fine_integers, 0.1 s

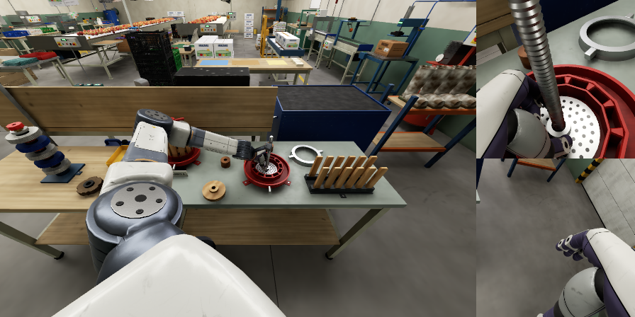R 491 -426 548, 0 0 -100, 100 0 0, 96, tips 15 -12 123, 21 106 124, 4 106 125, -13 107 122, -28 104 102. L 592 417 58, 27 -38 -88, -82 -57 0, 18, tips 15 -23 124, 15 -68 126, 6 -45 63, -10 -43 56, -22 -42 50. Head 50 43. Camera 104 63 647, 48 56 -68, 76 -65 0
49092,-42591,54830,-22215,-22212,4,9600,1493,-1203,12307,2112,10564,12424,394,10632,12533,-1255,10668,12163,-2814,10435,10223,59218,41740,5830,25238,-13312,6276,1814,1457,-2322,12421,1504,-6797,12552,631,-4475,6271,-1025,-4312,5601,-2183,-4178,5048,8650,7423

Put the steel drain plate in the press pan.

49075,-42597,54843,-22233,-22196,1,9600,1492,-1200,12307,2112,10562,12425,393,10631,12533,-1256,10666,12164,-2815,10434,10224,59181,41770,6960,25232,-13312,6276,3363,1457,-920,12421,1503,-8301,12554,631,-4375,6721,-1025,-4262,5901,-2133,-4028,5349,8633,7422
